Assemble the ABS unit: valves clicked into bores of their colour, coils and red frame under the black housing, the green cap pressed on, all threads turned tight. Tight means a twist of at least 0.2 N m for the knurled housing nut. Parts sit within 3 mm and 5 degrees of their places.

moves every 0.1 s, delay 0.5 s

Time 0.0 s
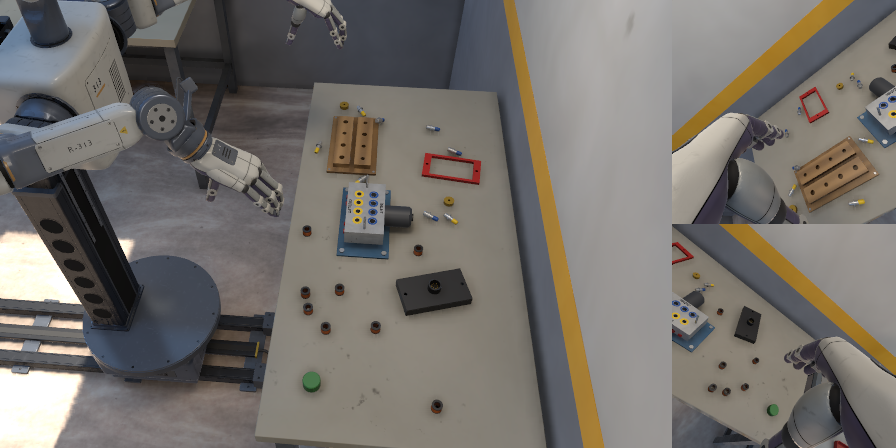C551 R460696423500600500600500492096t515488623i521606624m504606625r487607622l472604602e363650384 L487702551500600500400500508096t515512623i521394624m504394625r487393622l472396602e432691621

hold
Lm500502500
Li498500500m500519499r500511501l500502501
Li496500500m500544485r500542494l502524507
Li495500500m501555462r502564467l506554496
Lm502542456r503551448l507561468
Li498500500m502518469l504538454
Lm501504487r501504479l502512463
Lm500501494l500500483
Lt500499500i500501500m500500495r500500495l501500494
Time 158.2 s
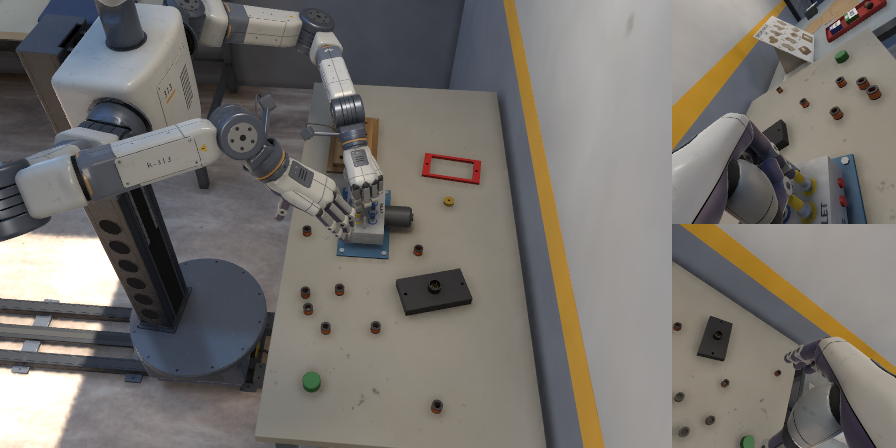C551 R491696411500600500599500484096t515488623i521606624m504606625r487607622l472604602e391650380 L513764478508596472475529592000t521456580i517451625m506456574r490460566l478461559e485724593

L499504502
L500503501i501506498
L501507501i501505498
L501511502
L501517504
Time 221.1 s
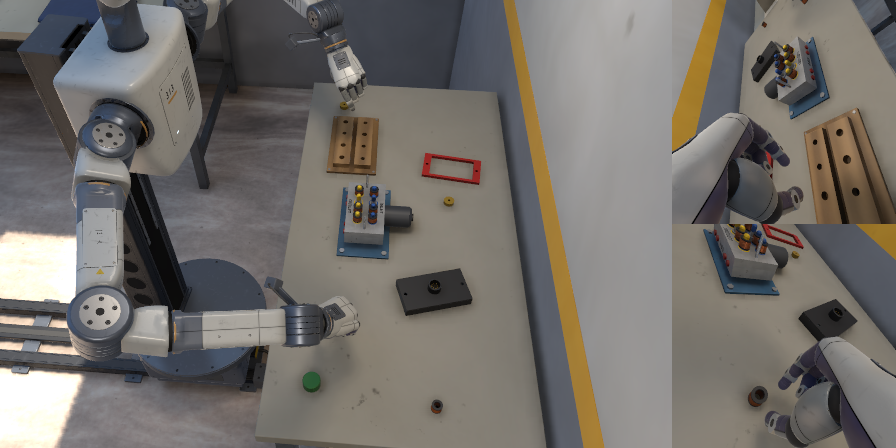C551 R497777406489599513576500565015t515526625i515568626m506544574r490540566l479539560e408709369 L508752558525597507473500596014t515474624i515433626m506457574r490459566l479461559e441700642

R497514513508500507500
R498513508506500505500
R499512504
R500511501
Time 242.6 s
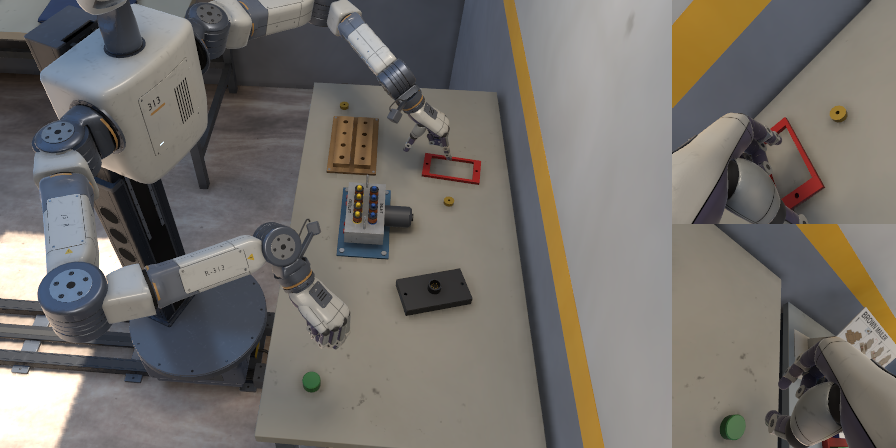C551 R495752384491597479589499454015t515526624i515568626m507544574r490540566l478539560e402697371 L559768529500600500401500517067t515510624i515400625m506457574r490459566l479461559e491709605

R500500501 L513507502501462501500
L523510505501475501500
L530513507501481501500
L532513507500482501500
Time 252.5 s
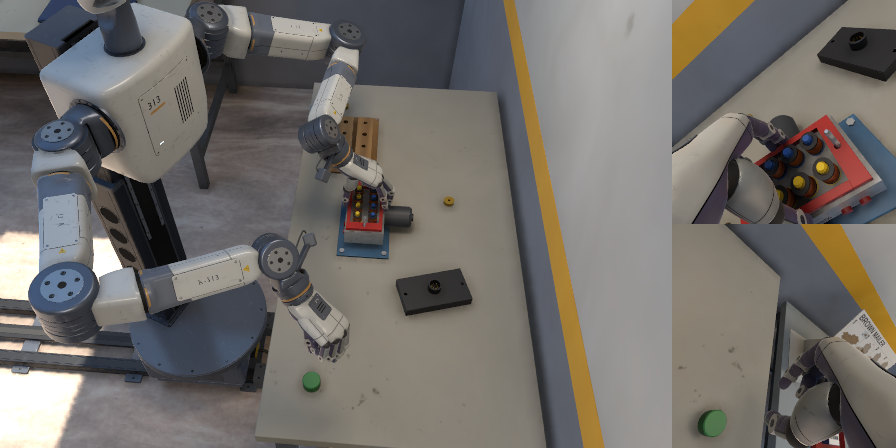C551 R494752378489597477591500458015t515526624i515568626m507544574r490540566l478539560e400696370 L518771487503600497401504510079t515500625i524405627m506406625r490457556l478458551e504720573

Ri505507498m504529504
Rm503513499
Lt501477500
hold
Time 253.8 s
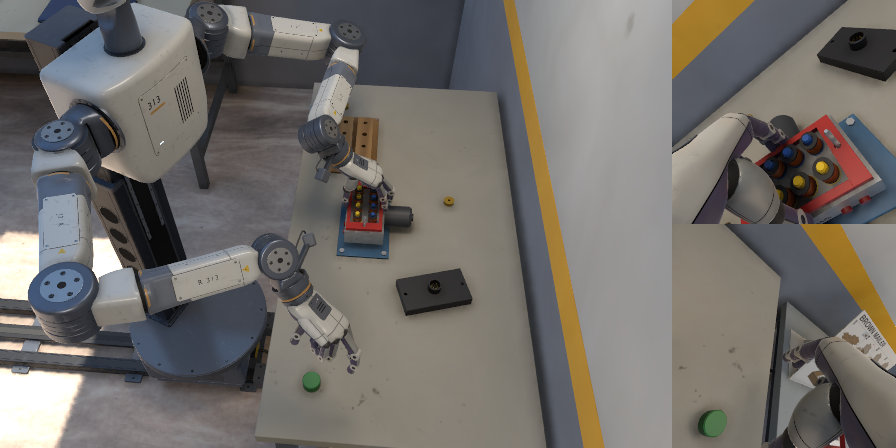C551 R494753379490597477592500460096t515489623i524604625m506606625r490540566l478539560e399696370 L518771487503600497401503510079t515500625i524405627m506406625r490457556l478458551e504720573

R490527497508489498500t500504500i500497500m500495500 L509475487501518500500t500503500i500496499r500501504l500501503
R494517498505493499500t500502500m500500499 L517486477501519501500t500503499i500494498r500502507l501502506
Rt501506499i499495499m500498499r500500499l501500498 L523497469501519501500l501501504e505493488
Rt500501500i500499500m500498500r500500501l501500500 L526505465500519500500r500500504e505497482
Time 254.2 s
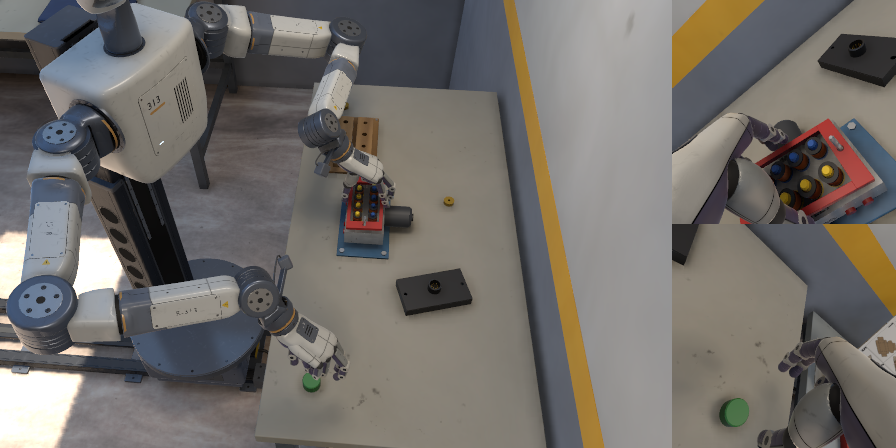C551 R490765378496599489597501477066t515508624i524587625m506590625r490540566l478539560e389702368 L518765487503600497401503513084t515503625i524404627m506404625r490457556l478458551e505718574

Rt500505500i500497500m500495500r500500499l500500499 L526506464500519500500i500495498r500500502l500500502e505498479
Rt500498500i500502500m500500501r500500501l500500501 L526507464500519500500t500501500r500500502e505499476
Rt500498500i500501500m500501500e501498500 L526506463500520500500l500500502
L526506463500520499500r500500502
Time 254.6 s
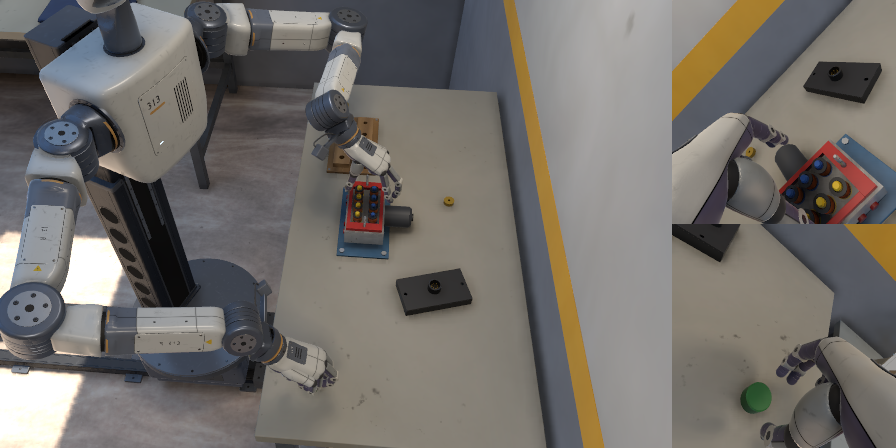C551 R486776377499600500600500492052t515514625i524580625m506581625r490540566l478539560e383706367 L521756482502600498406503535091t515507625i523404627m506398625r490458560l478459554e505712575

L526506463500519500500r500501501
L526507463500519500500r500501501
L527506462500519500500l501501501
L526506463500519499500
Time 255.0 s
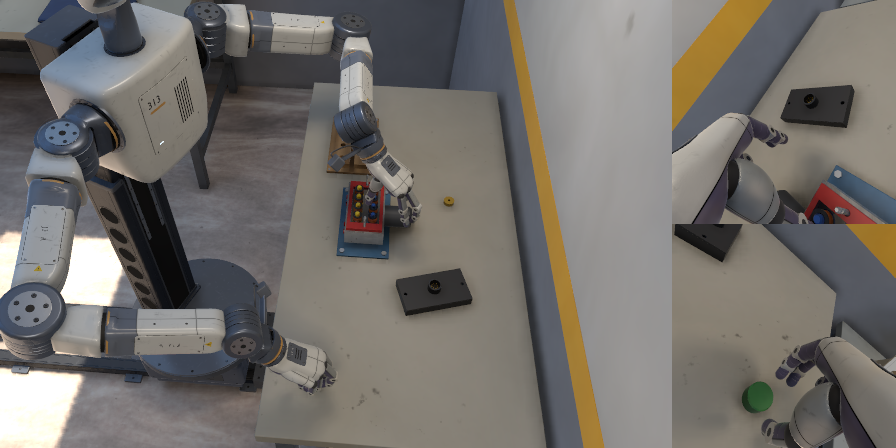C551 R486776377499600500600500492045t515517624i524577625m506577625r490540565l479539559e383706367 L531758468501600498419501559092t515507624i523403627m506398625r490459564l478460558e508711567

L525507464500519500500
L523511467500519500500
L520516472500519500500
L512524483500517499500
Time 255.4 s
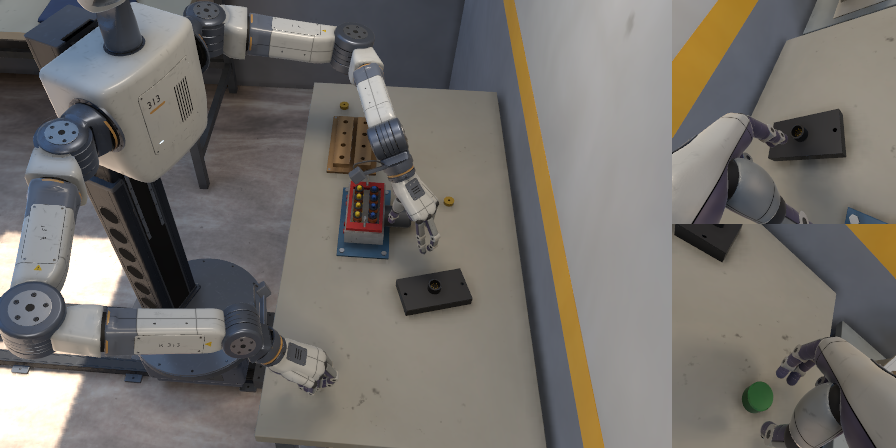C551 R486776377499600500600501492049t515515624i524579625m506579625r490540566l479539560e383705367 L542760453500600499438501578093t515508624i523403627m506398625r490460566l478460559e509711554

L504528493500514499500
L500520499500508499500
L500508500500503500500
hold
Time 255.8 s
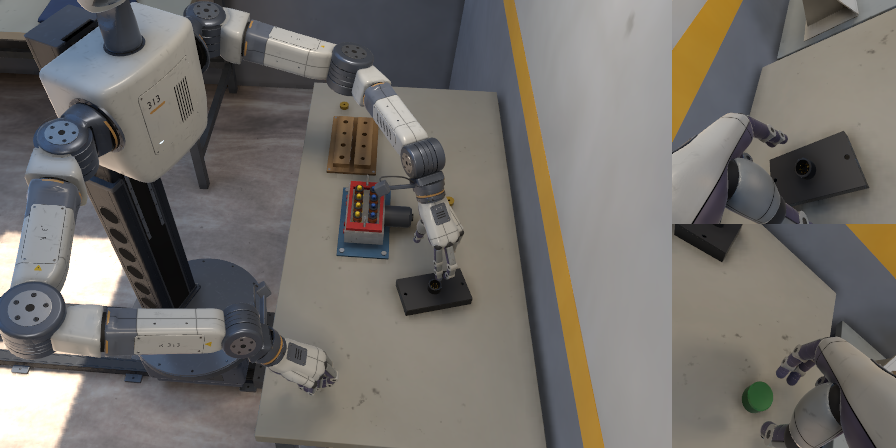C551 R486776377499600500600501492049t515515624i524579625m506579625r490540566l479539560e383705367 L552762439499600500461500592092t515508624i523403627m506398625r490460566l479461559e507712535

hold
hold
R503508504 L500509501t500502499i501494498m500498500
R505514508 L500518502
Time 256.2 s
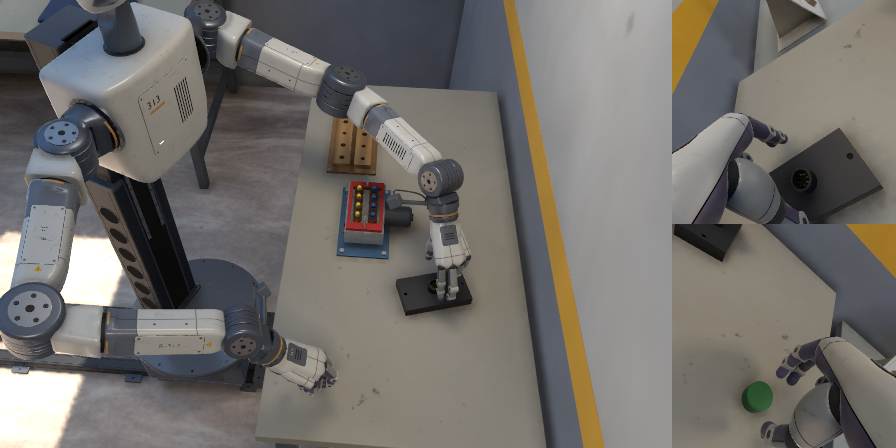C551 R486776377499600500600501492049t515515624i524579625m506579625r490540566l479539560e383705367 L555771435500600500479500598092t515508624i523403627m506398625r490460566l479461559e502716523

R505517509 L500523501i501494498
R503514505 L501521500
R501513502 L500516500
R500510500500500499500 L499513501
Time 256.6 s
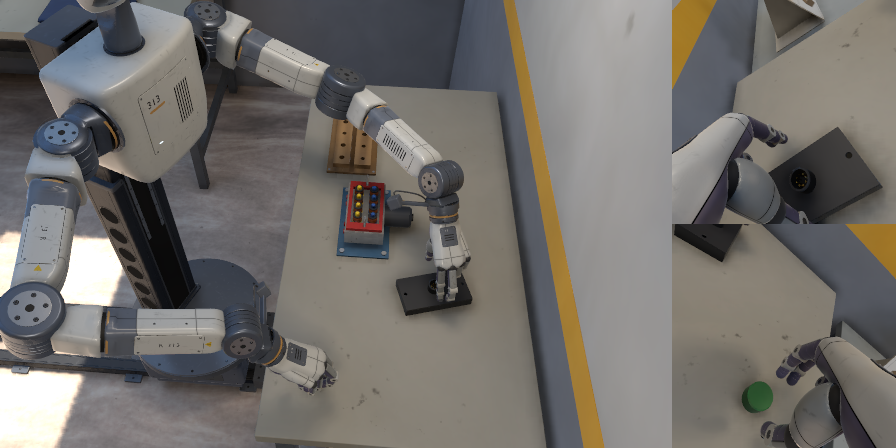C551 R486776377500600500600500492049t515515624i524579625m506579625r490540566l479539560e383705367 L555771434500600500479500598092t515508624i523403627m506398625r490460566l479461559e502716522

R500507500 L499511501
L500511500
Li500495498
Li500494498
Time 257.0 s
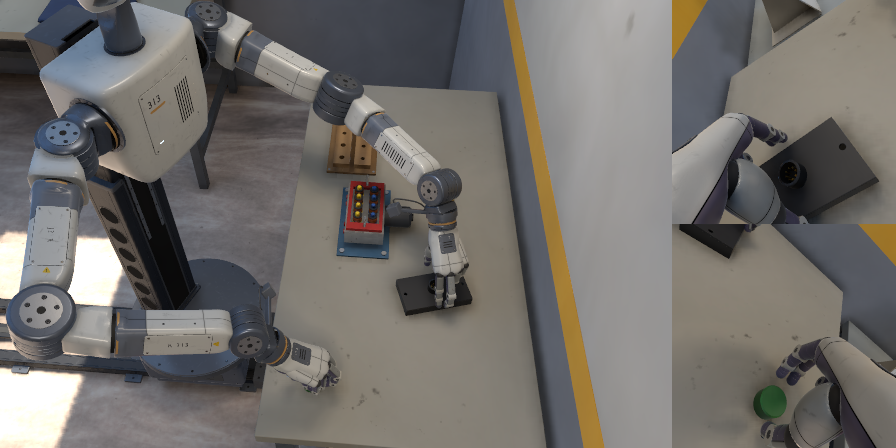C551 R488782380499600500600501492050t515515624i524579625m506579625r490540566l479539560e386708368 L555779435500600500479500598096t516510623i524401626m506396625r490460566l479461559e500720520

Li500493498
Li500495498
Li500498499
L500500500499500499500t499491501i500505501m500505500
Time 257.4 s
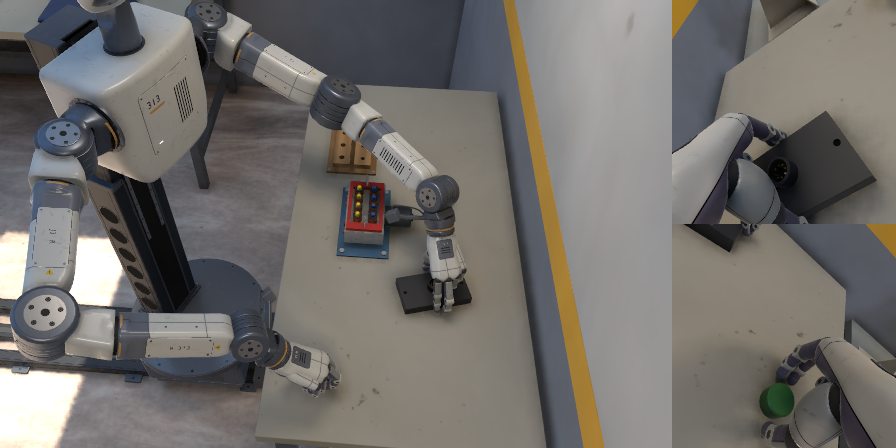C551 R488785380500600500600500492050t515515624i524579625m506579625r490540566l479539560e386709368 L555784435500600500479500598096t516510623i524401626m506396625r490460566l479461559e499722519

Li500503500
L500501500500500499500m500505500
Lt500499500i501493498m500505500
L500500500500500501500m500505500
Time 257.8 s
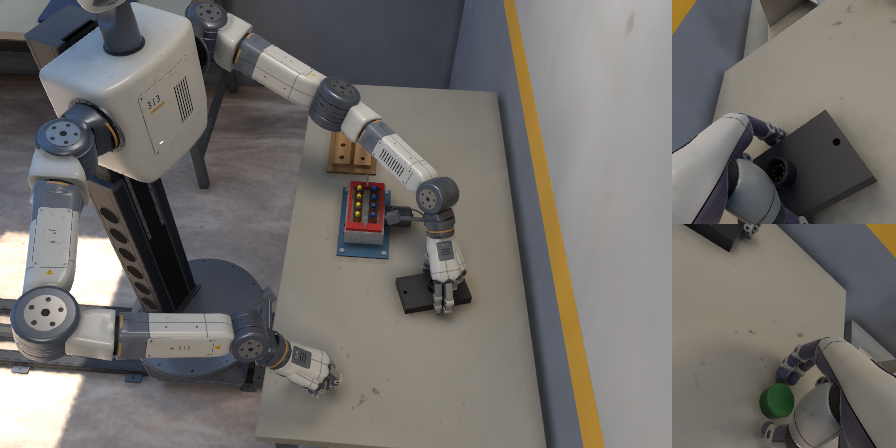C551 R488784380500600500600500492050t515515624i524579625m506579625r490540566l479539560e386709368 L555784435500600500479500598096t516510623i523396625m506396625r490460566l479461559e499722518

R500500500 L500500500m500505500
Lm500505500
Lt500498501i500499500m500501500
L500498500t500487501i500504501m500504500r500500499l500500499
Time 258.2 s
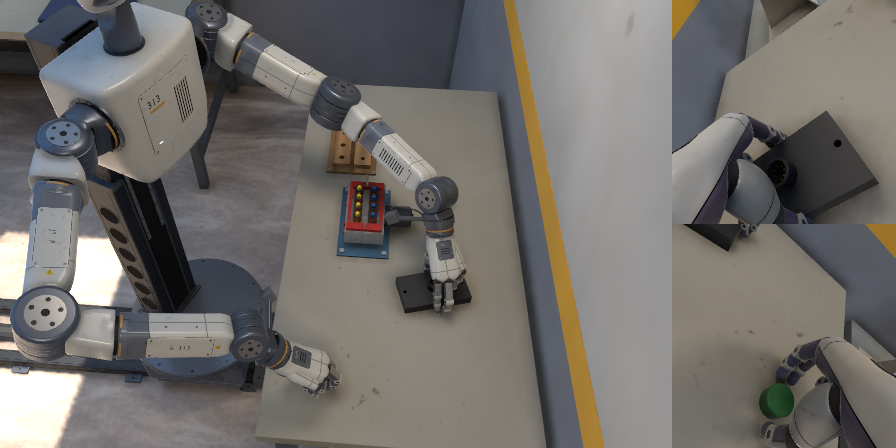C551 R488784380500600500600500492050t515515624i524579625m506579625r490540566l479539560e386709368 L555784435501600499479501598087t515504624i523403627m506401625r490460566l479461559e499722520

L500494500t501476501i499509503m500509500r500500497l500500497
L500487500500498500500t501471500i499512503m500514499l501500497
L500480500500494500500t500475499i499510502m500517498r500500497
L499472502500489500500m500518498r500500497l501499498e514486523
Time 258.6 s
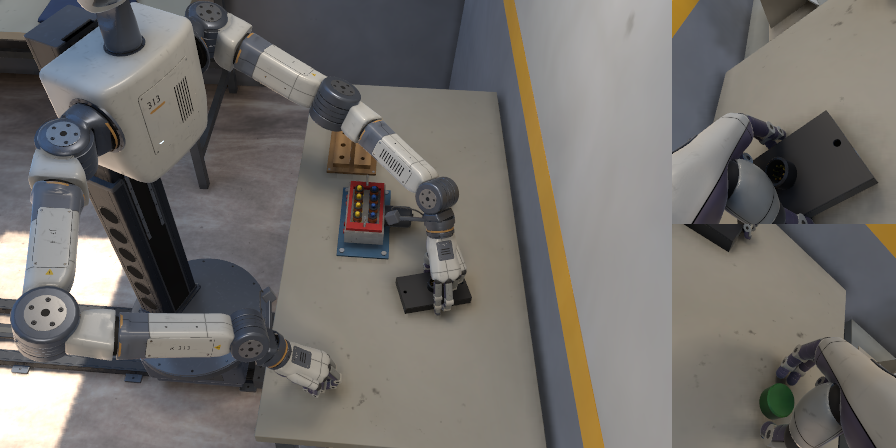C551 R488784380500600500600500492050t515515624i524579625m506579625r490540566l479539560e386709368 L555784435500600499479501598087t515504624i524397625m506406625r490460566l479461559e499722519

Re501496499 L496465506500484500500t500475499l500500498
L490467515500481500500m500517499r500500497l500500498
L482473525500480500500i500507501r500500497l500500498
L476481533500480501500
